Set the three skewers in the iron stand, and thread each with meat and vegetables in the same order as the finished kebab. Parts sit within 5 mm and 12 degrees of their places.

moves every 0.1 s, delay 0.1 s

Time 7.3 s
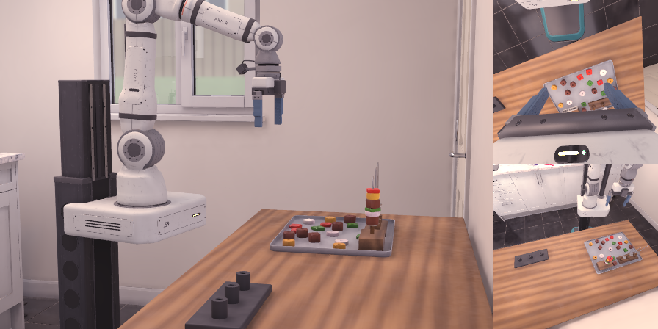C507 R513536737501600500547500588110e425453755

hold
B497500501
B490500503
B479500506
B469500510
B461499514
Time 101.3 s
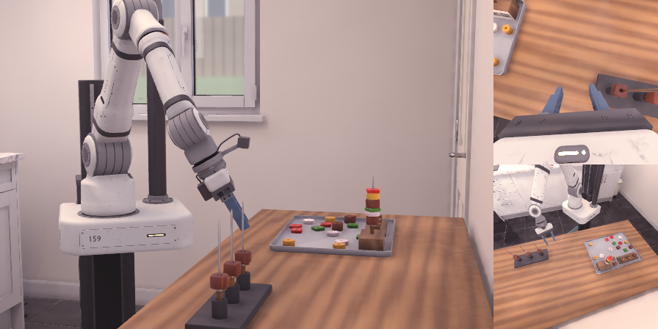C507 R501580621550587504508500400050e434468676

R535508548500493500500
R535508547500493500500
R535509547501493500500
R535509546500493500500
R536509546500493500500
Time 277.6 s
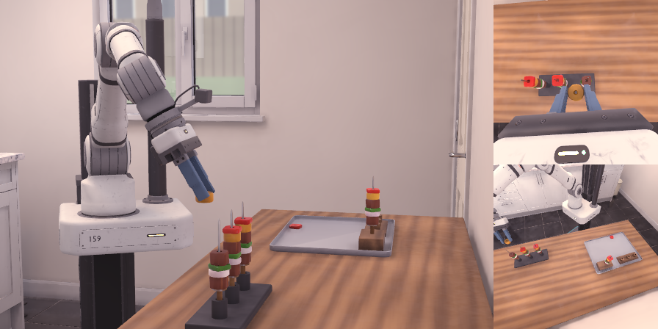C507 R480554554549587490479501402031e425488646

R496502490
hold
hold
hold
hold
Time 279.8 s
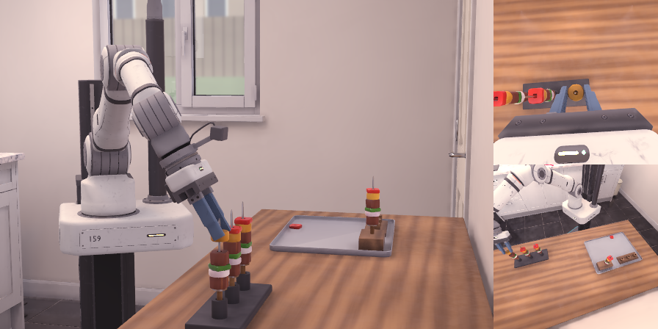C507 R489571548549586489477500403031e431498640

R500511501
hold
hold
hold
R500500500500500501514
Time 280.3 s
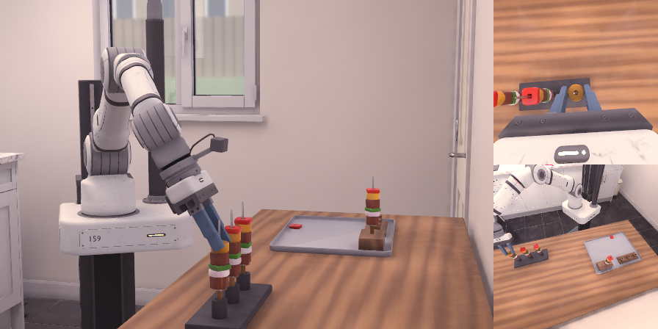C507 R489574549549586489477500403031e431499640

hold
R500500500
hold
hold
hold
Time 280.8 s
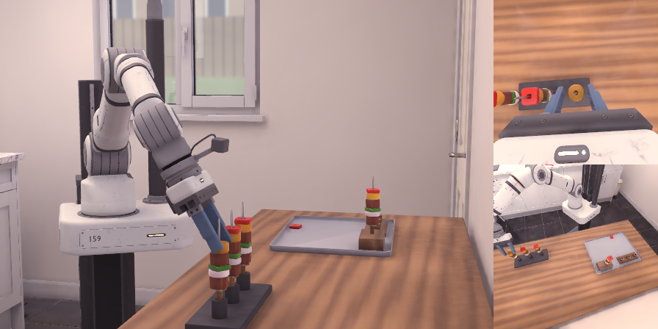C507 R489574548548587489477500403045e431499640

R499499500
R493496502
R486492504
R476486508
R471481513500498499500
R477475525500492499500
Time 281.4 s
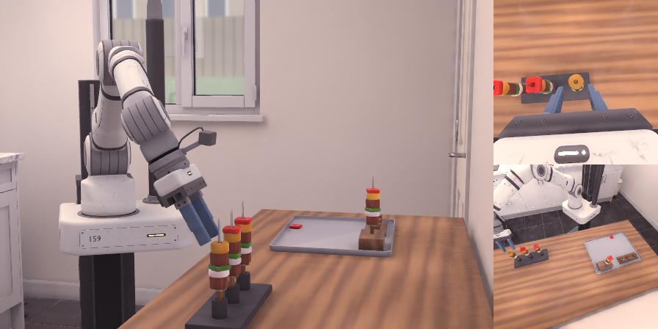C507 R480569551549587489478500402045e426492643

R489473537500486500500
R503475544500482501500
R511478545501480501500
R514480544501479500500
R515481545501480500500
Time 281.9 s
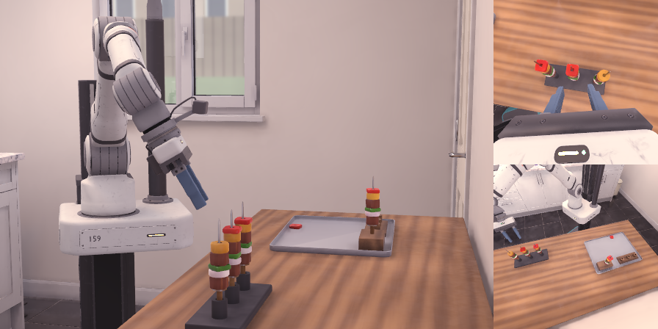C507 R480557572550587504508500400045e425480654

R515485545501480500500
R515491546501480500500
R514497545501480500500
R514500545500480500500
R514502545500480500500
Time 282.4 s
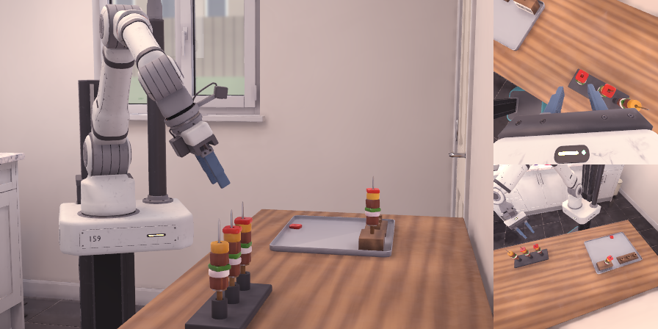C507 R488553595545587521542500409045e427473664

R514504545501480500500
R514506545501480500500
R514507545500480500500
R514507546500481500500
R514508546501481500500
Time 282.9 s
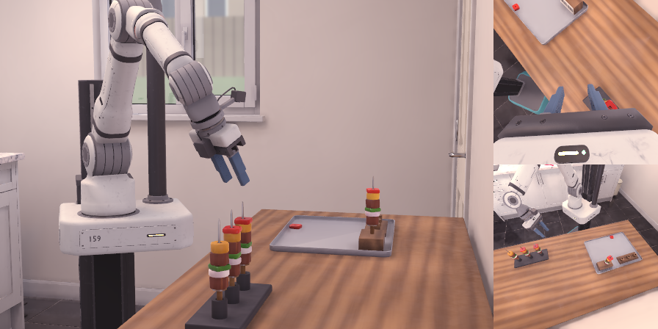C507 R495557619535587535571500429045e432470672

R513509545501480500500
R514510544501480500500
R514510545500480500500
R514510545500480500500
R513511545500481500500
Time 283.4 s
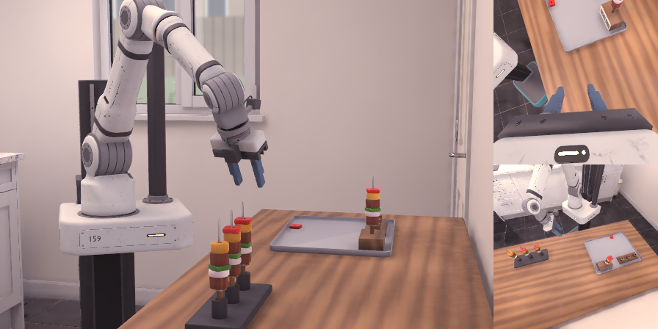C507 R502562642520587545591500458045e438468679

R513512545501481500500
R514512545501481499500
R514512545501480500500
R513513544500480500500
R513513544500480500500
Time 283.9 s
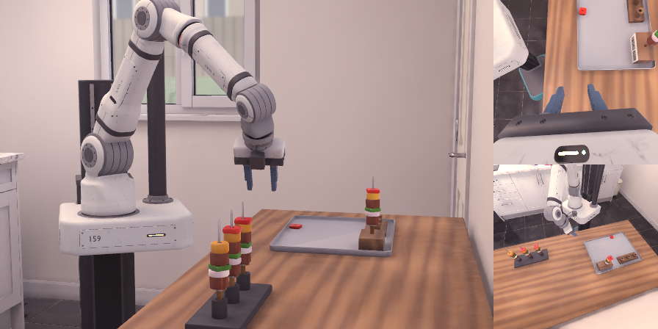C507 R509568665503587550600501492045e446469685

R514513545500481499500
R514513545500481500500
R513514545501481500500
R513514544501480500500
R514514544500480500500
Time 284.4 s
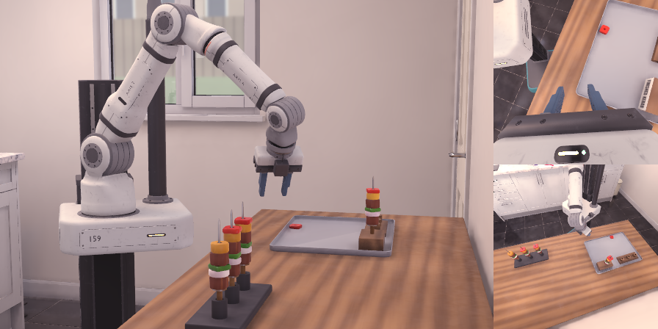C507 R516576688486586548596500527045e456472693

R514514544500481500500
R514514545501481500500
R513515544501481500500
R514515544500481499500
R514516544500481499500
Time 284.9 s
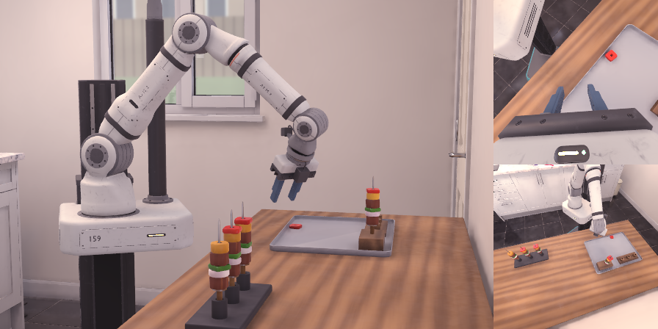C507 R523583711471587541581500558045e468477704

R514515544500480500500
R514515544500480500500
R514516544501481500500
R513516543501481500500
R512514539500483500500
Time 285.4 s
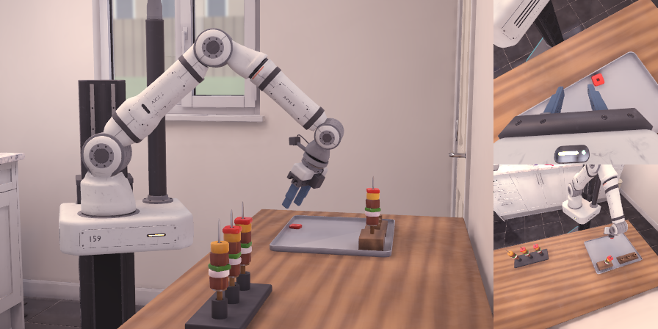C507 R530591734458586528556500583045e480487718

R510512534500485500500
R507509524500490500500
R505506515501493499500
R503502508
R501500503
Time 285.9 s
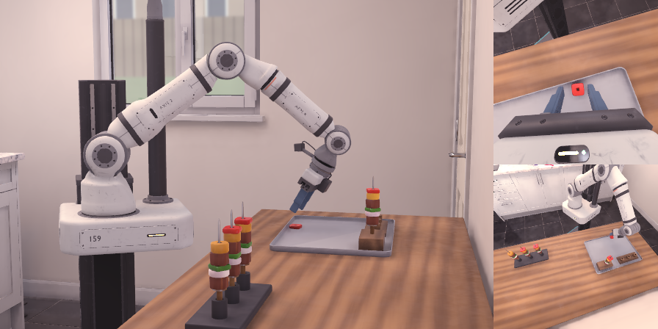C507 R533595745454587521541500591045e484493726

R500500500500500500500
hold
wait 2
R498507501500501500497
R495515503
R495522503500501500500
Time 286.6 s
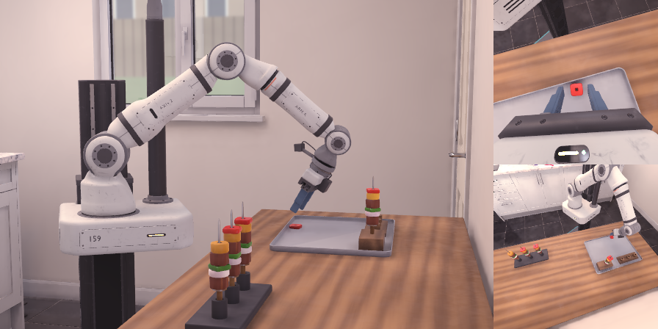C507 R533597746454587521541500591045e485493727

R497523502
R499520500500500500497
R499513500
R500506500500500500497
hold
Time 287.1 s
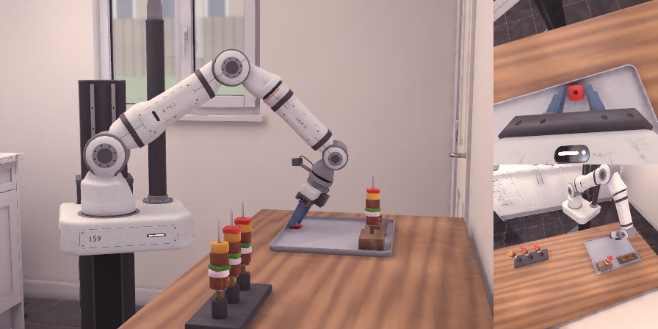C507 R532607746454586521542500591036e488497727

R500500500500500500497
hold
R500500500500500500497
hold
hold
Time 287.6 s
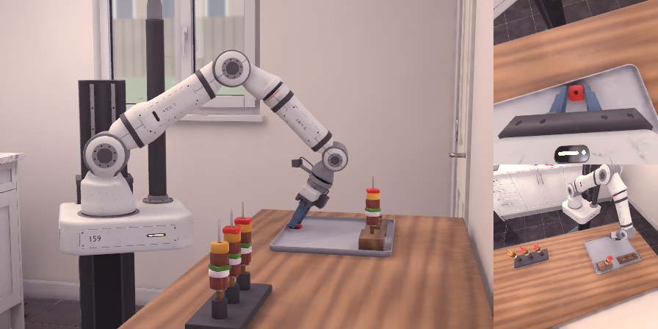C507 R532607746454586521542500591031e488498727

R500500500500500500497
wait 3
R500492500
R499483499
R499470496499501499500
R498462491499502498500
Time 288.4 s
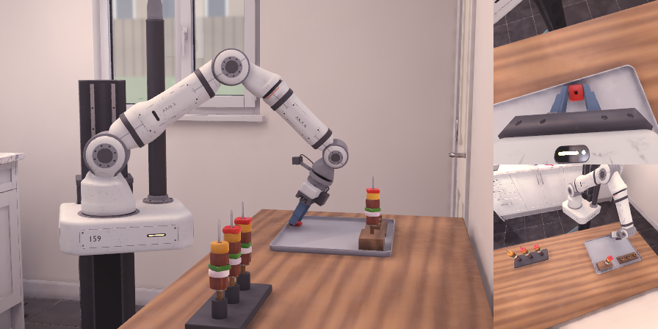C507 R532602746454586521542500591030e485494726

R495458481498504495500
R491460470496506492500
R488463461494508490500
R487467456493509490500
R487470454493510490500
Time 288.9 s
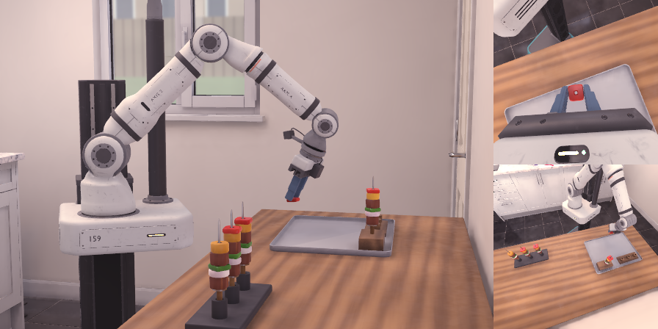C507 R528583732468593519551500586030e468475719

R486472452493512490500
R486474451494515492500
R486476451494518494500
R486479450494522496500
R486481449495524496500
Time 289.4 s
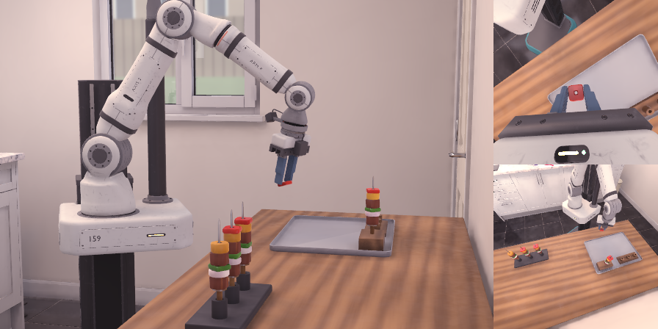C507 R521569707486598515572500570030e449464711

R486483447496526497500
R486484447496527498500
R486485447497529500500
R486485447497530500500
R487487446497531500500
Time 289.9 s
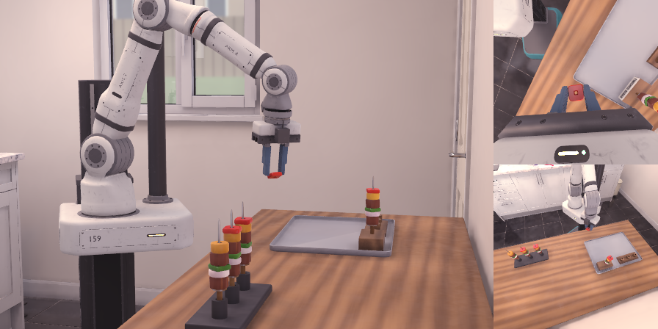C507 R513561680496599513596500528030e439461704

R487488446498532500500
R486488446498532500500
R486489446499533501500
R486490446499533501500
R487491445499533500500
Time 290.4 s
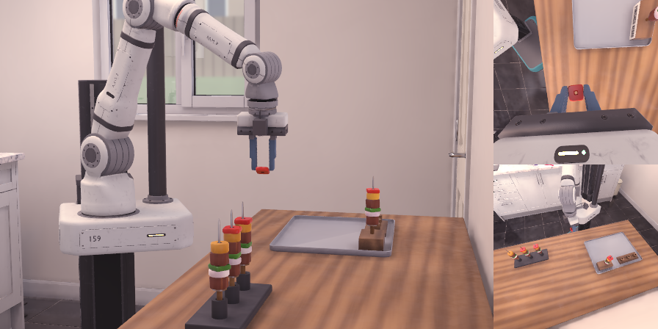C507 R506554652503599511595500470030e436461695

R486491445500532500500
R486492446501531499500
R486494445501530499500
R486495445501529498500
R485496445501528497500
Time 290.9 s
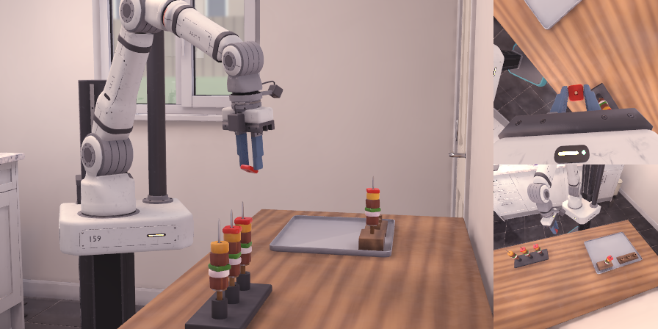C507 R499550624510599509565501424030e435465683

R485497445501527497500
R485498445501526496500
R485499446501525495500
R484501446501524493500
R484502445501523493500
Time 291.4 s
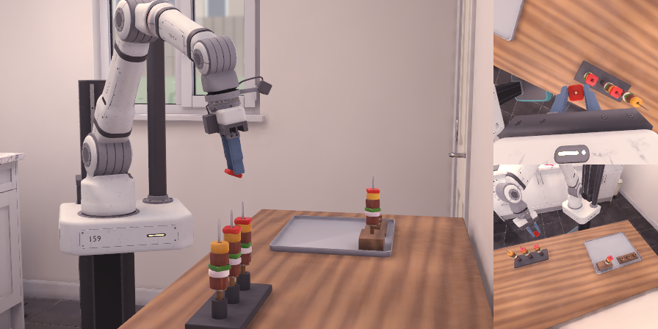C507 R492549596520598505523500403030e433472668

R484504445500521492500
R485505445499520491500
R484507446499518489500
R484508447498516489500
R485509451498514489500
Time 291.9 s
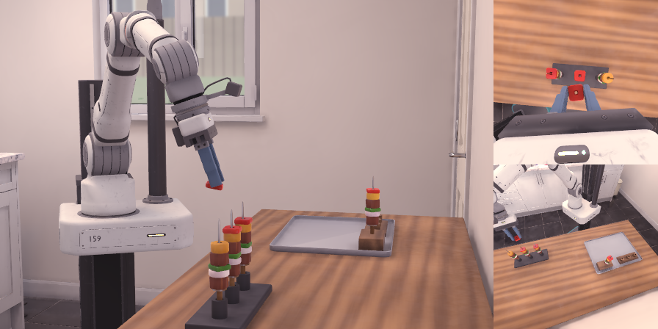C507 R484552567537593496488501401030e429482653

R488508459497511490500
R491506470497507492500
R494504480498504495500
R497502490
R499501497500501499500
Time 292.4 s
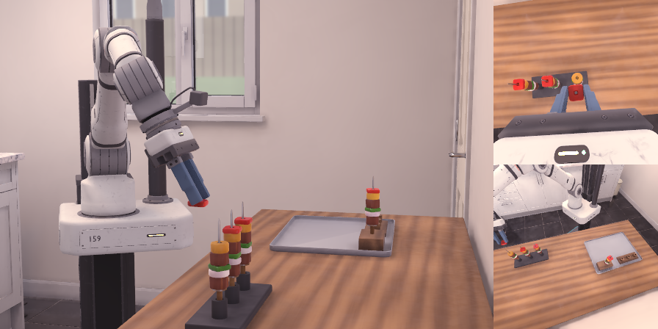C507 R479555550548587487473500404030e425489645

hold
R500499501
hold
hold
hold
R505500499
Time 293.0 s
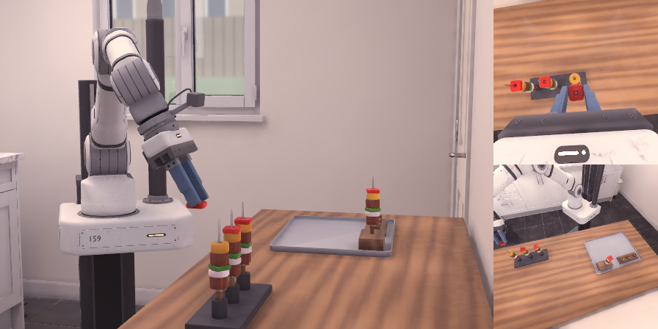C507 R479555550548587487473500404030e425489646

R512500498
R519500497
R522500497499500500500
R518504497
R512509498
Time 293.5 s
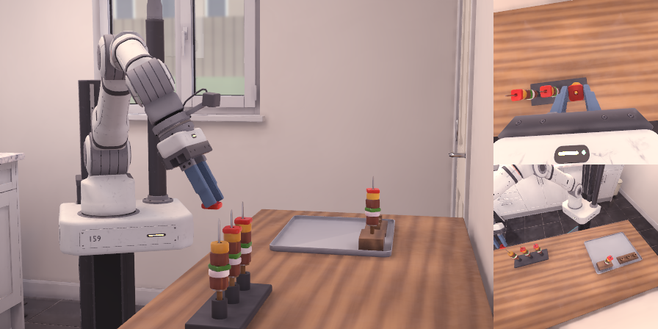C507 R487556549548587486473500404030e430493644

R505512499
R501513500
R500513500
R500514500
R500519500
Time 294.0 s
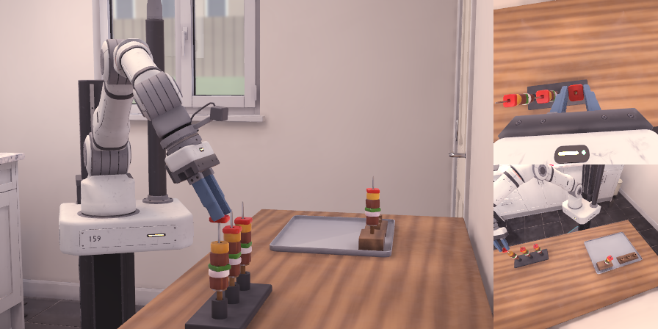C507 R489562548548587486473500404030e431495642

R500522501
R500519501
R500513500
R499506500
hold
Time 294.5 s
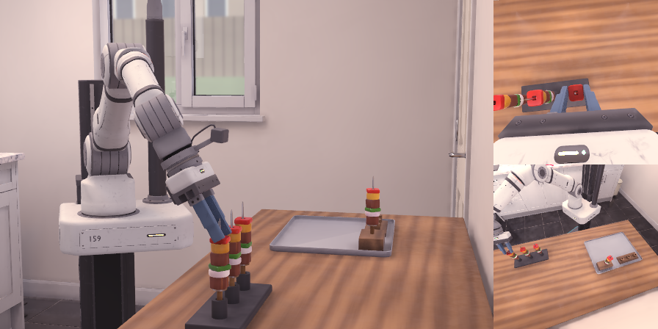C507 R489570548548587486473500404030e431497641

hold
hold
R500501500500500500513
hold
hold
hold
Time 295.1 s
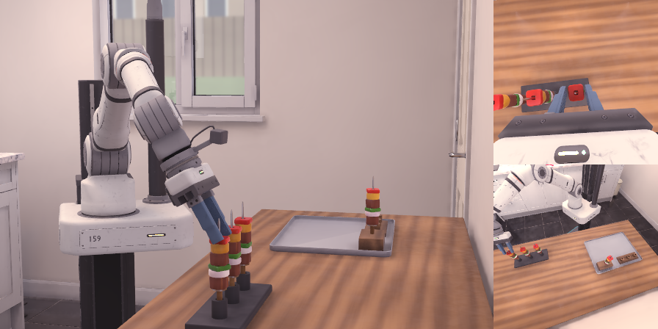C507 R489571548548586486473500404043e431497641

R499498501
R494494502
R487490504
R477483507
R469478509
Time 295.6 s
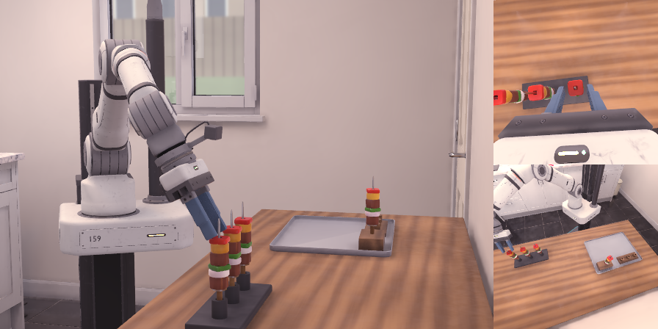C507 R484567550548586486473499404043e428493643

R462472511
R458471512
R460472512
R466476510
R475483507
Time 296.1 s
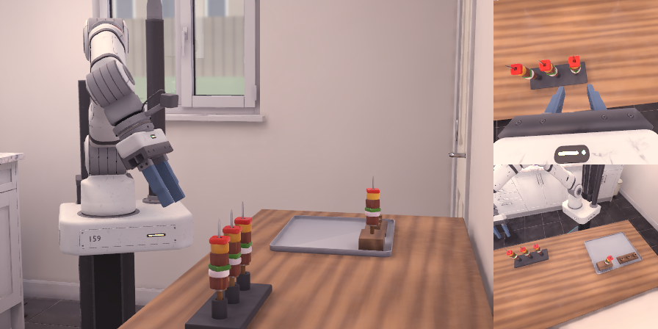C507 R464553555548586486473499404043e418481652

R483489505
R492494503
hold
hold
hold
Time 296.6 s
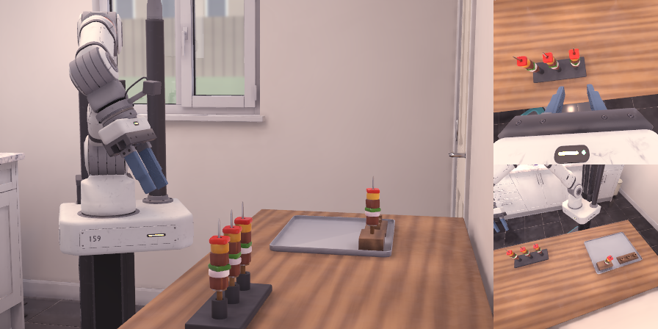C507 R460550557548587486473499404043e416479654

hold
hold
hold
hold
hold
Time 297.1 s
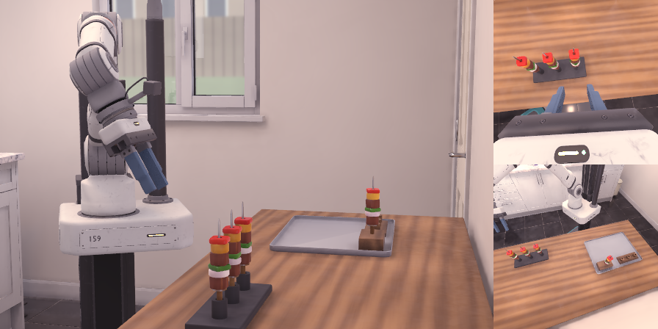C507 R460550557548587486473500404043e416479653

hold
hold
hold
hold
hold
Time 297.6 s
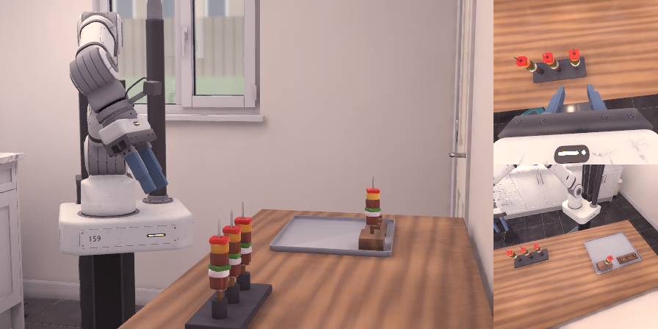C507 R460550557548587486473500404043e416479653

done
